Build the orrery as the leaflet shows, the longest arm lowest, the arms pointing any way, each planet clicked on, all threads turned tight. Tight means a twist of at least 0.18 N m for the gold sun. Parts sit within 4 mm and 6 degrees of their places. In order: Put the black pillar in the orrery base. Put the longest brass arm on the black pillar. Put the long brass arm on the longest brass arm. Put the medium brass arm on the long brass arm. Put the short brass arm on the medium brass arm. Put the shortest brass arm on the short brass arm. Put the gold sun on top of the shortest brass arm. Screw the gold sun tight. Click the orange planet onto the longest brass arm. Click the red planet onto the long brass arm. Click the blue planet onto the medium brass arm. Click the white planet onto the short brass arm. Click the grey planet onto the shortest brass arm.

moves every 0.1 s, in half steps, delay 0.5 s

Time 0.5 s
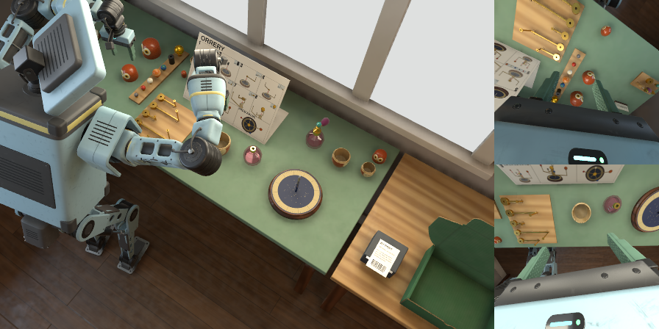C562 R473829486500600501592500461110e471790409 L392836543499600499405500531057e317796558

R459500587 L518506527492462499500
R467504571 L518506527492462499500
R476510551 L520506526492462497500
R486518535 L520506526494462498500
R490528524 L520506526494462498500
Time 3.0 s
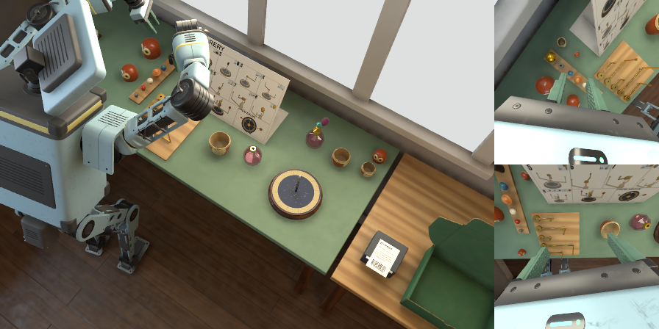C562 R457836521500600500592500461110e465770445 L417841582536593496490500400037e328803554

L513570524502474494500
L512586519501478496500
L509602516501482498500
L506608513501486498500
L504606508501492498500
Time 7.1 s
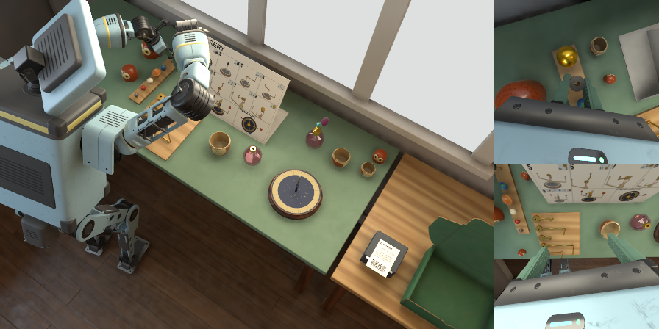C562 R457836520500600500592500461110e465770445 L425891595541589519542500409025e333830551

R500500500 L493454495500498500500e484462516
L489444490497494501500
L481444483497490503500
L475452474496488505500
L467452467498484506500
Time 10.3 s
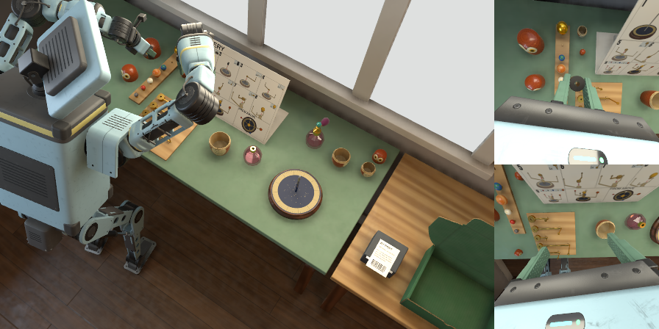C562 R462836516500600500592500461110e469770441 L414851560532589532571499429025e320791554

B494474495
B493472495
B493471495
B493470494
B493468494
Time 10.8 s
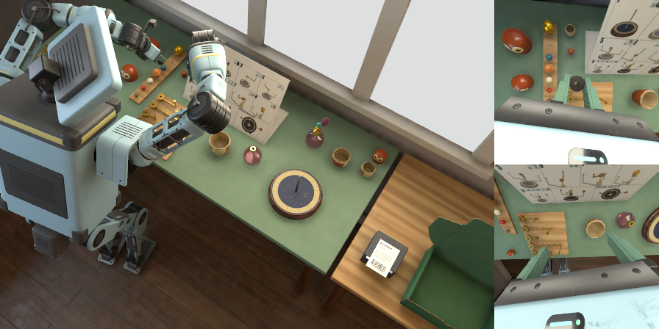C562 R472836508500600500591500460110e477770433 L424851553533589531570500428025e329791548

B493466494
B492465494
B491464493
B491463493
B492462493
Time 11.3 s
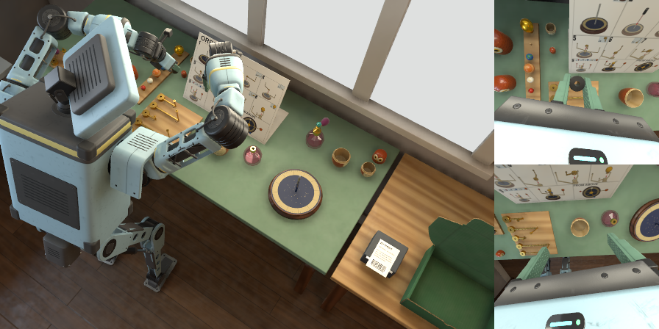C562 R484836497500600500591500458110e489770421 L437851543533589531569500427025e344791539

B491461493
B491461492
B491460492
B491460493
B490459493
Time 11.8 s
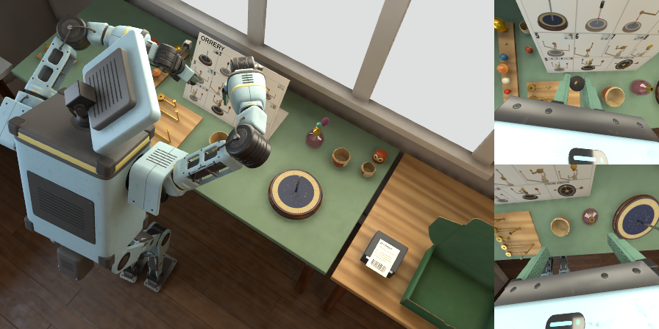C562 R503836481500600500590500455110e505770406 L457851527534589530567500425024e362791527

B490459492
B491459492
B491460493
B491460493
B491460492
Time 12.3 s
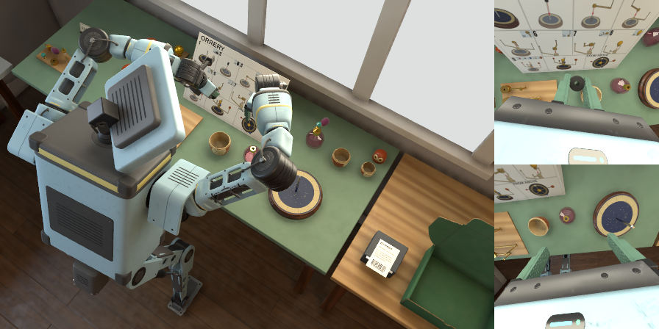C562 R522836463500600500588500453110e521770389 L478851511535589529564500424024e382791514

B491460492
B491461493
B491461493
B491462493
B491463493
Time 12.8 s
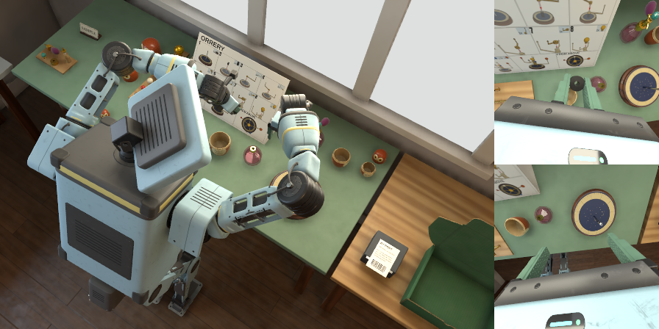C562 R540836445500600500587500451110e538770370 L497851494536589528562500422024e402791499

B492465493
B492466494
B493467494
B493468494
B493470494
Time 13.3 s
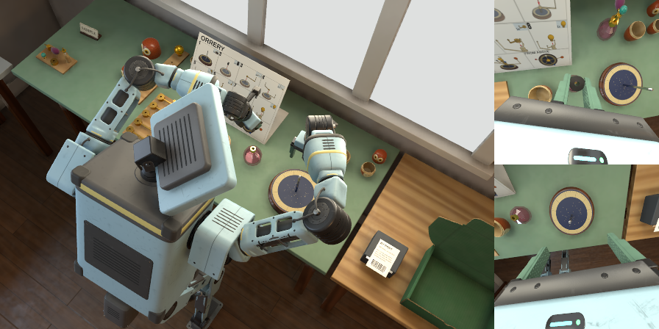C562 R556836428500600500586500448110e553770352 L514851478536589527560500420024e421791485

B493471495
B494473495
B494475495
B495477496
B495478496
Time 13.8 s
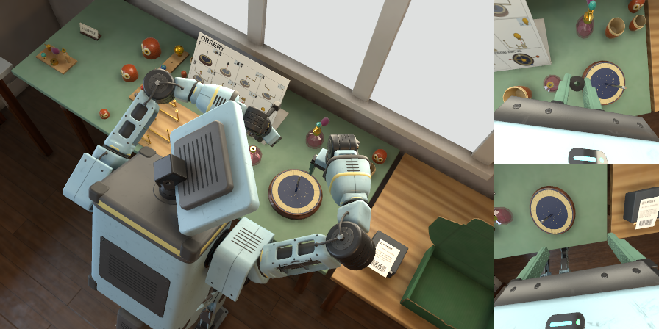C562 R572836410500600500584500446110e566770336 L532851462537589526558500419024e437791472

B495480496
B496482497
B497485497
B497487498
B497489498
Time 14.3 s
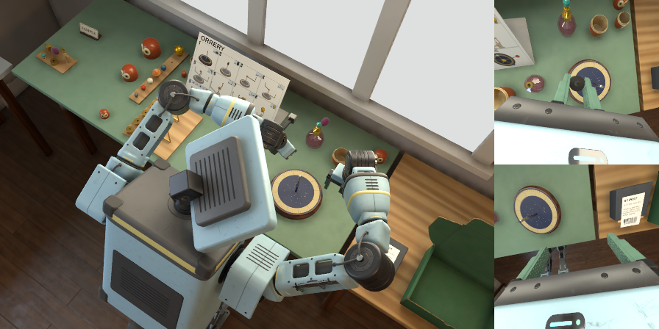C562 R583836398500600500583500445110e576770323 L543851450537589525557500418024e449791461

B498491498
B499493498
B499495499
hold
hold
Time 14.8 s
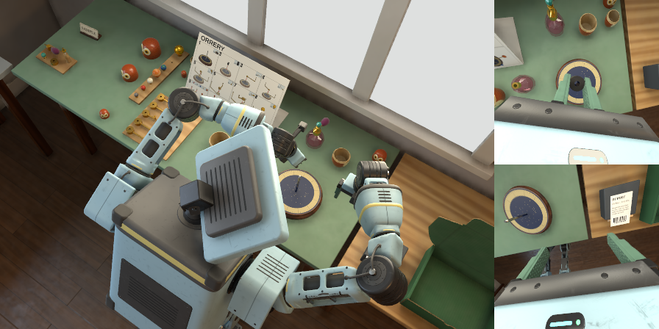C562 R590836390500600500583500444110e582770315 L551851443538589525556500417024e457791455

hold
hold
hold
hold
L495492496500498500500
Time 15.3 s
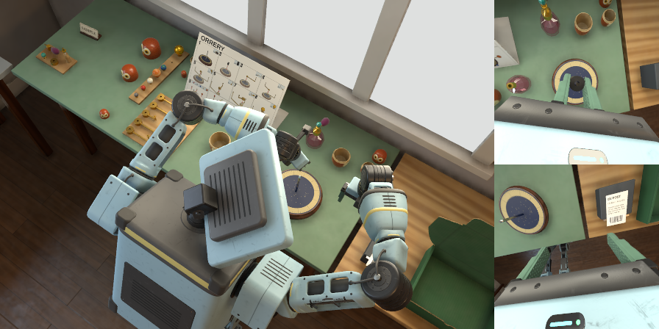C562 R592836387500600500582500443110e584770312 L553851440538589525555500417024e460791452

L491486490500496500500
L479490476502492501500
L468498463502488501500
L468502463500488500500
L475506474499492502500
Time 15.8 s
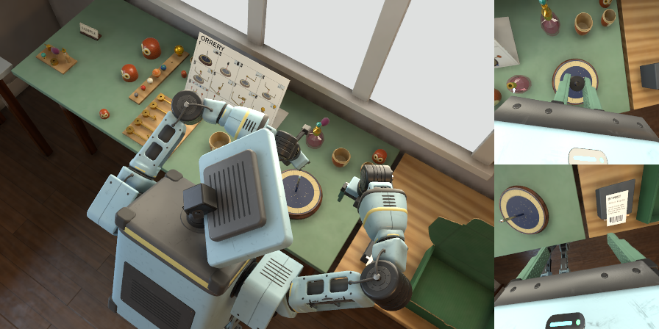C562 R592836388500600500582500443110e584770312 L553851440538589525556500417024e460791452

L484524484499496502500
L493544491500496500500
L497546497
L499534497
L498518499
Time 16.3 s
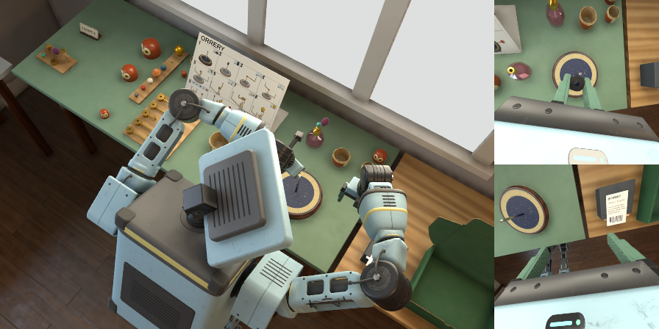C562 R591836387500600500582500443110e584770312 L546850433536589529562500422024e459787451

hold
hold
hold
L512502502
L525504507
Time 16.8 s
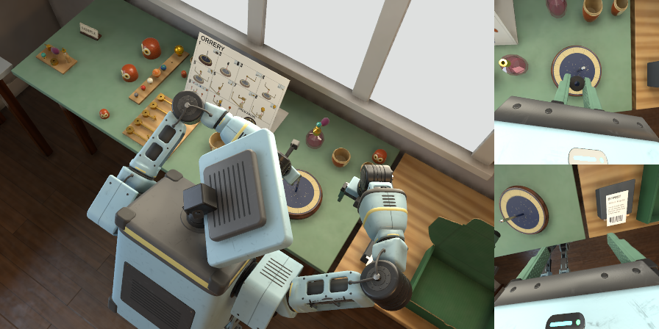C562 R592836388500600500582500443110e584770312 L545859431535589529564500423024e460790451

L538506511
L542506513
L533510509
L518512504
L506514502
L502516501e505504498
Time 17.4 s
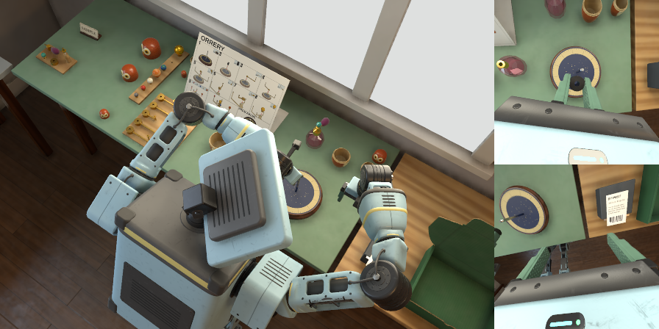C562 R591836388500600500582500443110e584770312 L546859431535589529564500423024e462791451

L500520500e503500497
L500524500e504508499
L500540500e508518503
L500556500e509532503
L500562500e509534503
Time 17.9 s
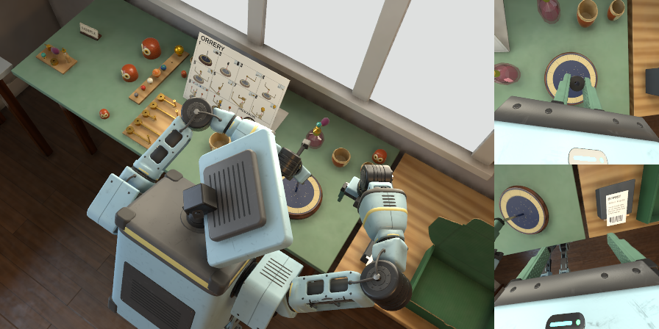C562 R592836388500600500582500443110e584770312 L554862434535589529564500423024e467795449

L500566500e513536500
L500568500e513536498
L500566500
L500562500
L500556500
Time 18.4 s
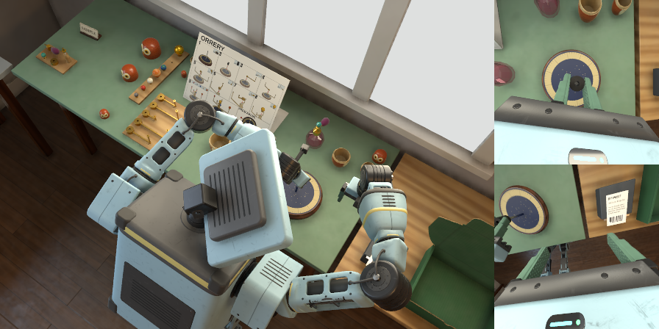C562 R591836388500600500582500443110e584771312 L554872434535589529564500423024e468799449

L502540501
L502524501
L502510501
hold
hold
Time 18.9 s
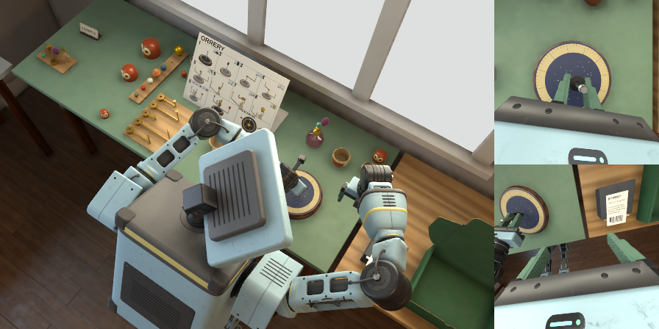C562 R592836388500600500582500443110e584770312 L554888434535589529564500423024e471809448

L500506500500500500516
hold
L502502501
hold
L500492500
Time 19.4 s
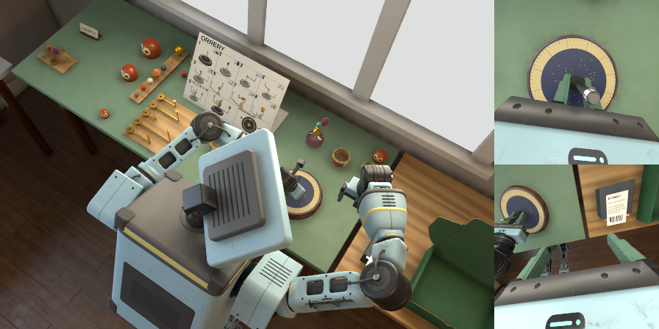C562 R591836388500600500582500443110e584770312 L554895434535589530564500423024e472813448

L500480500
L499458502
L497434501e489454502
L496412501
L496398501500498500500
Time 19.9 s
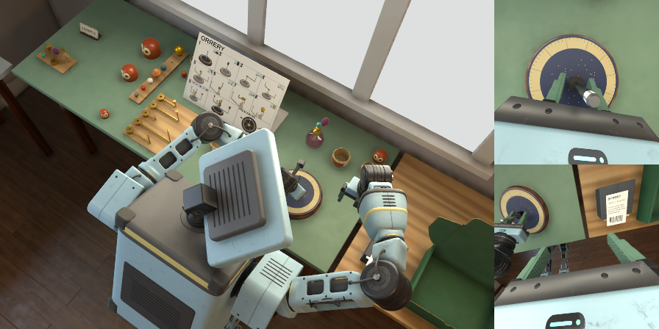C562 R592836388500600500582500443110e584770312 L554896434535589529564500423040e473813448

L490394503
L485394505499496502500
L476396507499492502500
L470402508500490500500e463442502
L462416512500488500500e459444503
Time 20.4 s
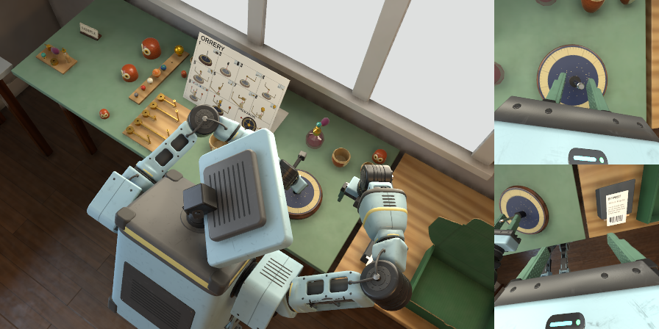C562 R592836388500600500582500443110e584770312 L554879434535589530564500423040e470804449

L457430515500488500500
L450448514499486502500
L445464517499484502500
L438480521499482502500
L431492522497478501500
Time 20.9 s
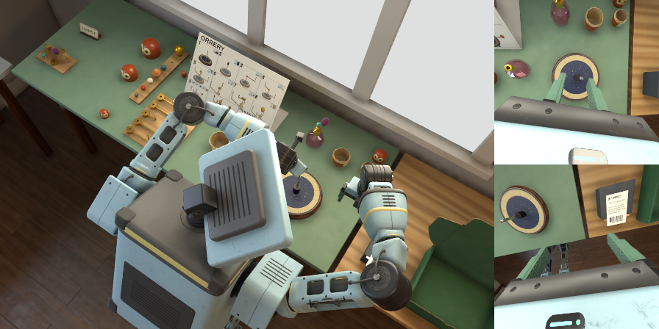C562 R592836388500600500582500443110e584770312 L548852436533589531569500428040e462789450

L424506524497476501500
L419520525499476502500
L412528528499474502500e440494521
L403532534500472500500e433496521
L400532537500470500500e431504522
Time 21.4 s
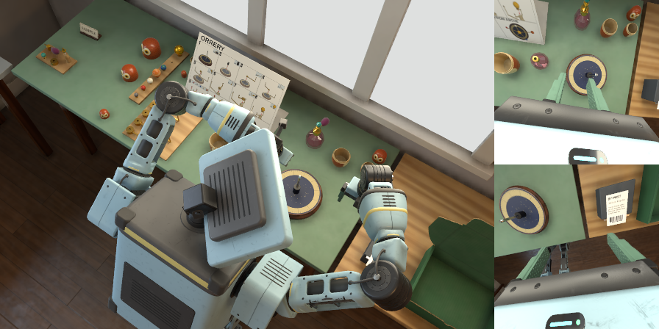C562 R592836388500600500582500443110e584770312 L533841440527589535579500438040e450780453

L401534542499468502500e429508522
L404534545497468501500
L405532547499470502500
L404532549499470502500
L406532552499468502500e419524512
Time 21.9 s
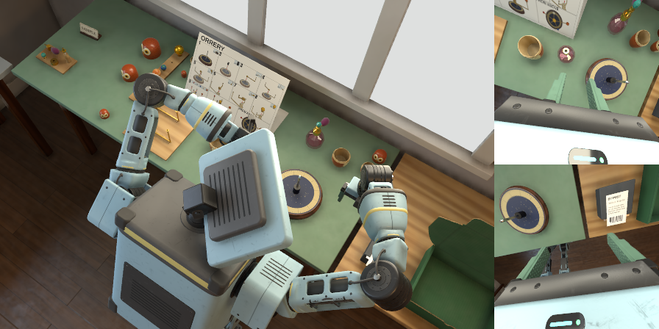C562 R592836388500600500582500443110e584770312 L512846447519590540590500457040e434778458

L407532554500468500500e420524506
L412530558500470500500e418530503
L413530561500470500500e416548504
L411532560499470502500e416560503
L411530562501468503500
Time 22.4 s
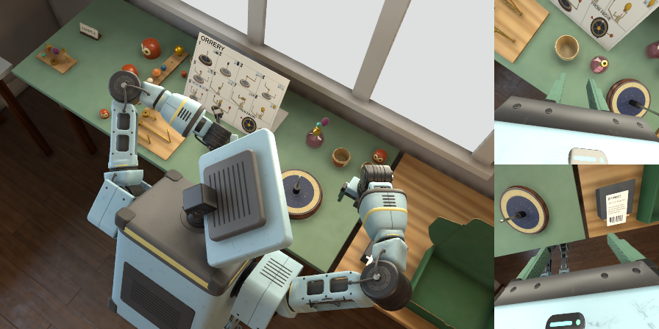C562 R592836388500600500582500443110e584770312 L483856460506590543599500487040e413783464

L412530563502468501500
L413528561500470500500e426552482
L412528558500470500500e433552479
L411528560502470501500e436544476
L413528561502470501500e447534475
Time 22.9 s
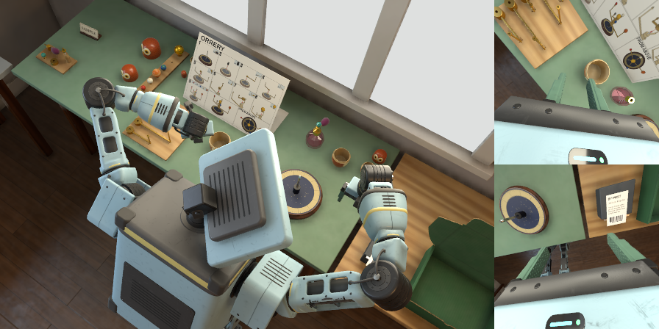C562 R592836388500600500582500443110e584770312 L458864476493591542599500516040e390794465

L413526561502468501500e454526475
L412528558502470501500e459530479
L411528560502470501500e466532475
L411528560502470501500
L412530558501470503500
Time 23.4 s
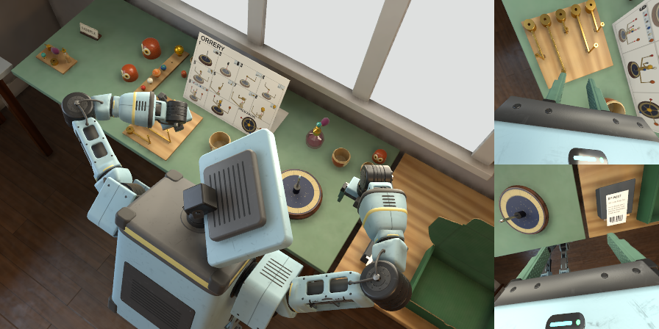C562 R591836388500600500582500443110e584771312 L434872492481590539590500543040e371808460

L414532557501470503500
L421540551502472501500
L434544545502476501500
L453542532502484501500
L474534519502492501500
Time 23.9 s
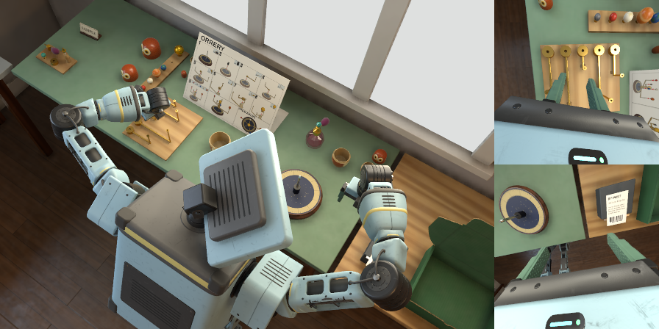C562 R591836388500600500582500443110e584771312 L412879507471590533576500565040e361815454

L489522507
hold
hold
hold
L502508494
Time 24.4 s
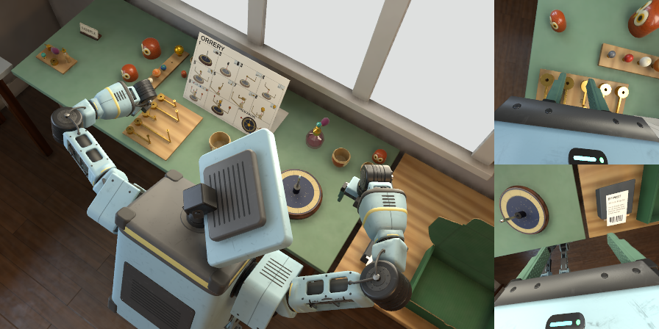C562 R591836388500600500582500443110e584771312 L392891519463589526558500581040e360819453

L502518488
L500530481
L500538477
L500540481
L501536492
L501528498
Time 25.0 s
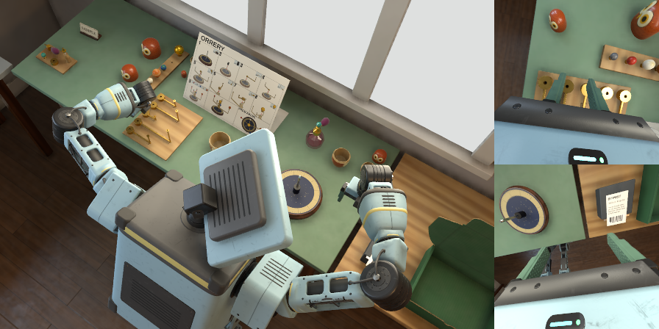C562 R592836388500600500582500443110e584771312 L392893519463589526558500581040e360819454

L502522501
L500512500500498500500
L500504500
hold
L500500500500500500460
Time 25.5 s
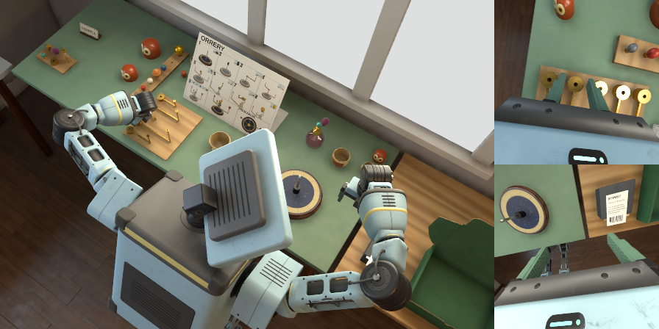C562 R591836388500600500582500443110e584771312 L392902515463589527558500581040e360821454

hold
hold
hold
L500498500
L500492500
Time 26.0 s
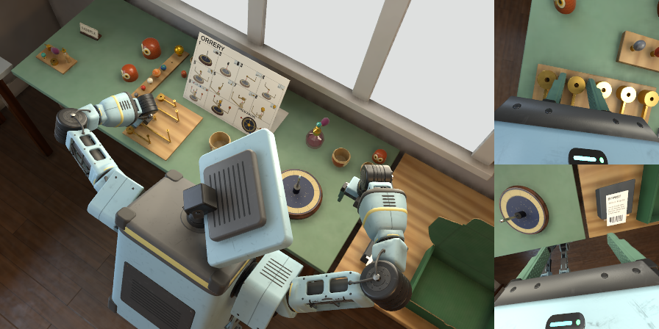C562 R591836388500600500582500443110e584771312 L392905515463589526557500582040e361822454

L502482501
L502468501
L500460500
L500462500
L500468500
L500482500
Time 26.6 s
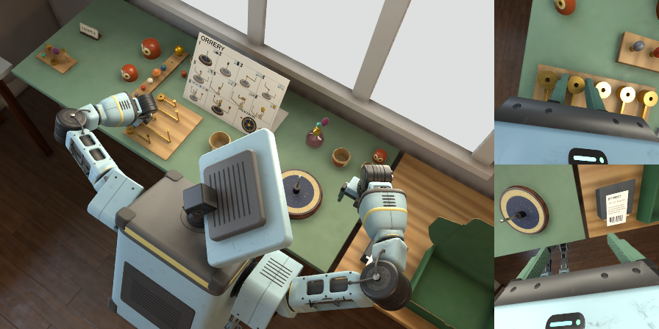C562 R591836388500600500582500443110e584771312 L392904515463589526557500582031e361822454

L500494500
hold
hold
L501486498
L501468498
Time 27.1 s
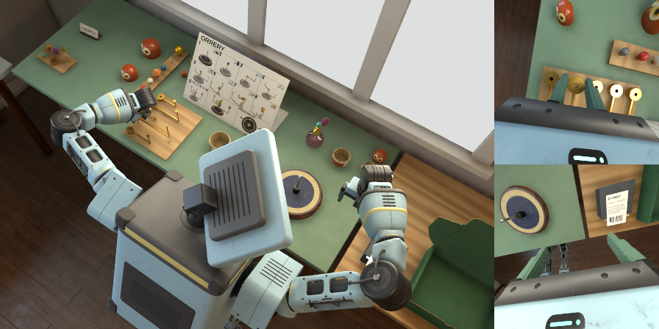C562 R591836388500600500582500443110e584771312 L392895515463589526557500582031e359821452

L505442498498502499500
L513422494498504499500
L521412488500508500500
L529416485500510500500
L539428480500512500500
L549438475500516500500
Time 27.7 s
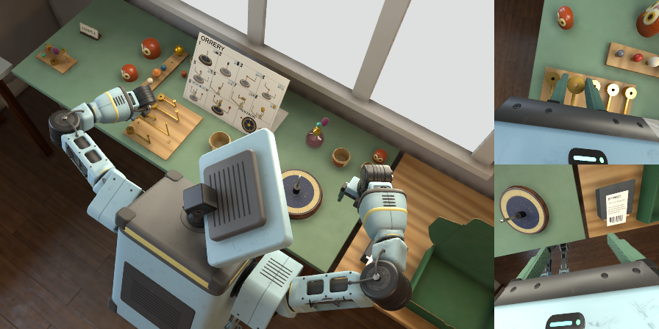C562 R592836388500600500582500443110e584771312 L392892515463589526557500582031e358820451

L562450469500520500500e512482513
L571462461500524500500e517478517
L580474458500526500500e525478519
L586486454498528499500e532482524
L594492450498530499500e539478527
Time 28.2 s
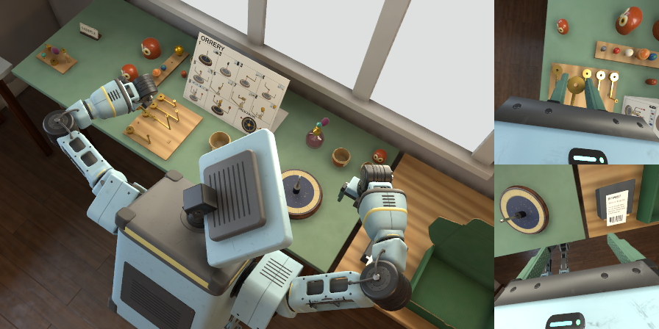C562 R591836388500600500582500443110e584771312 L398871512465589529564500577031e356818450

L599494448500532500500e546476531
L601492446500534500500e554476534
L602494445498534499500e561472532
L602494445498532499500
L599496446498532499500
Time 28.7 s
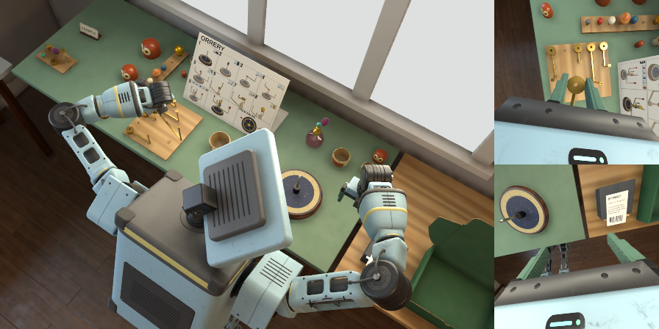C562 R592836388500600500582500443110e584770312 L421862500473589537581500559031e362813454

L601492446501534498500
L600496444500534500500e585474523
L600496444498534499500e589476518
L602494445498534499500e588478514
L602494445498534499500e592482509
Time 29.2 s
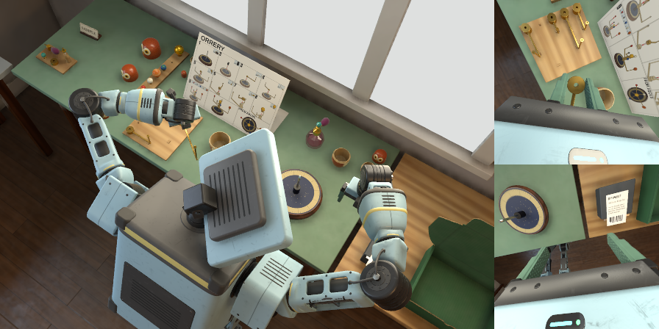C562 R591836388500600500582500443110e584771312 L448860486485589543595501531031e377806463

L602494445501532498500e594482503
L600494444501532498500e592486498
L600496444500534500500e589492495
L600492444498534499500e591494487
L601492442498534499500e586494484
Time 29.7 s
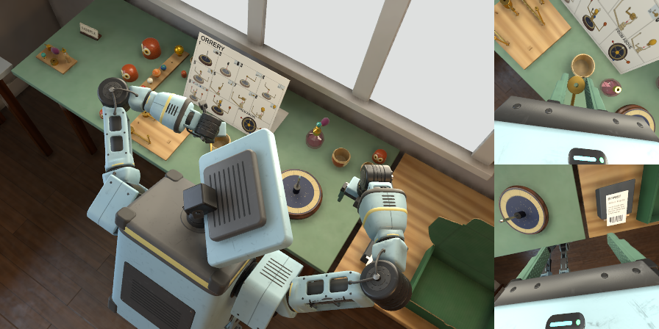C562 R592836388500600500582500443110e584771312 L476859471499589545600501500031e401800469

L601494442500534500500e588496478
L600498444500534500500e584504477
L602492445501532498500e580500471
L601494442499532497500e577502468
L599500441498534499500e574508464
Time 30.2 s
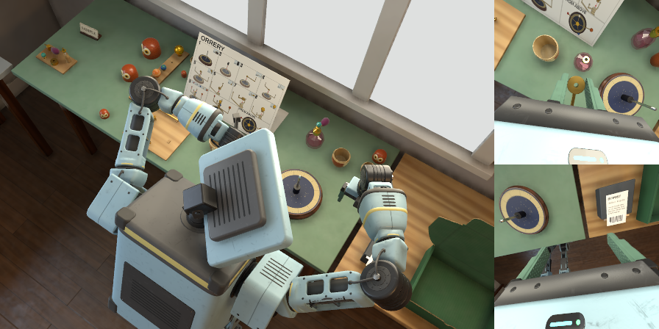C562 R592835388500600500582500443110e584770312 L503857456513589543595500470031e426796468

L598504443500534500500
L587514450501530498500
L571522459501524498500
L545526475498514499500
L521524488498506499500
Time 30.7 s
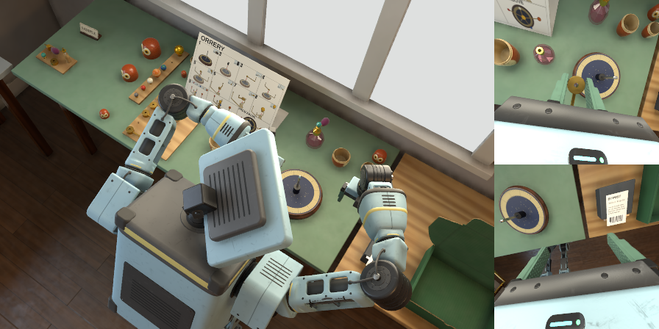C562 R592836388500600500582500443110e584770312 L531857441526589537582500442031e449796461

L505514498
L500504500500502500500
hold
hold
L509502510
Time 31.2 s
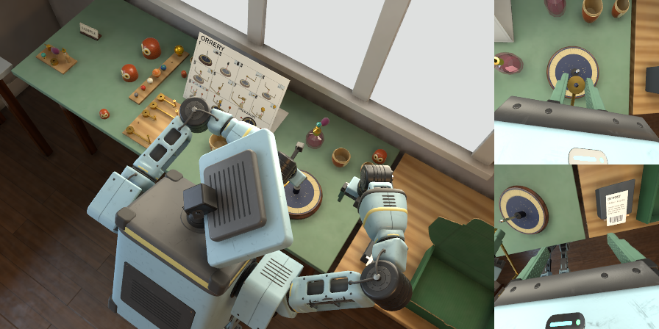C562 R592836388500600500582500443110e584770312 L549862430533589530568500426031e465801452

L517504517
L522510521
L521514520
L512514513
L505514504
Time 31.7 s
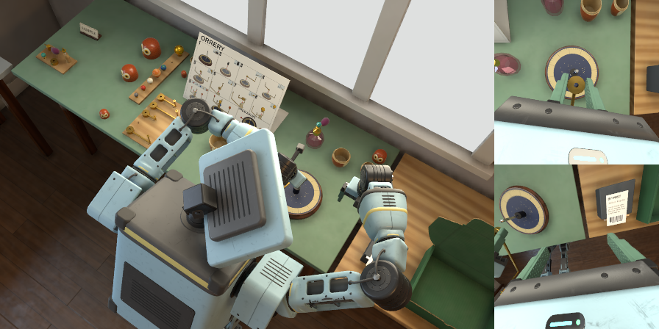C562 R592836388500600500582500443110e584770312 L550863430534589530567500425031e465803452

L500516500
L500518500
L500528500
L500542500
L500556500
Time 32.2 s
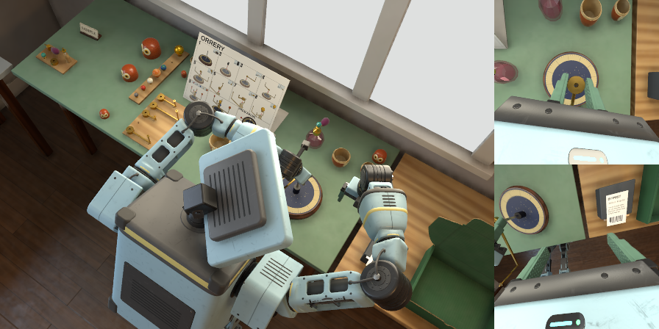C562 R592836388500600500582500443110e584770312 L554866434534589530567500426031e467806452

L500564500e507530498
L500562500e508528496
L500556500e508528496
L500542500
L500526500
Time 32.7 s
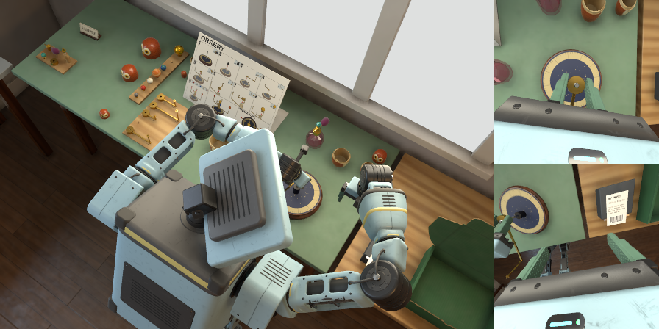C562 R591836388500600500582500443110e584770312 L554875434534589530567500426031e468810452

L500510500
hold
hold
L502504501500500500510
hold
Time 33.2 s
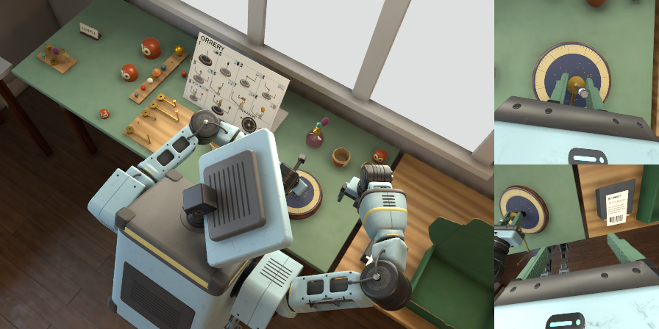C562 R591836388500600500582500443110e584770312 L554888434534589530567500426031e470817451

L500502500
hold
L500496500
L500486500
L500472500
L500448500
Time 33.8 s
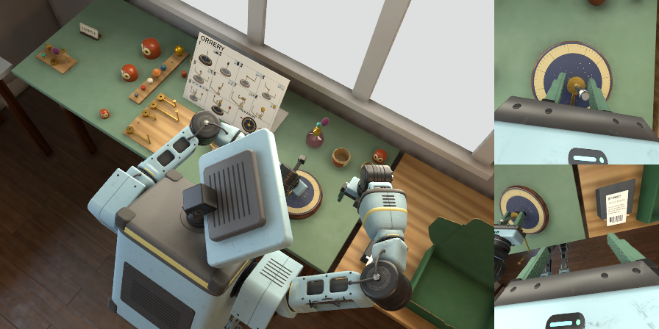C562 R592836388500600500582500443110e584770312 L555890434534589530567500426041e470818451

L497426501
L495406502500498500500
L492398506499496502500
L485396507499496502500e483438500
L479400512499494502500
